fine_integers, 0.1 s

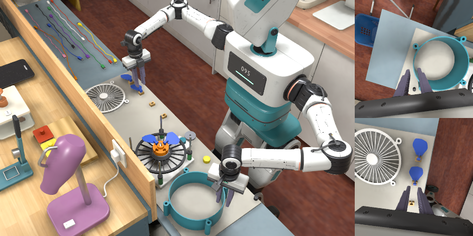R 354 -479 87, -2 6 -100, -100 0 2, 24. L 466 279 120, 0 0 -100, 47 -88 0, 26. Base. Camera 1010 739 1272, -41 -56 -72, -81 58 1
35367,-47942,8691,-22015,22077,892,2415,46615,27890,11953,30473,7531,-10,2567,0,0,0

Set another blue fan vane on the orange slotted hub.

35007,-48973,7592,-22024,22182,776,2415,46627,27907,11937,30480,7532,-10,2567,-17,0,0
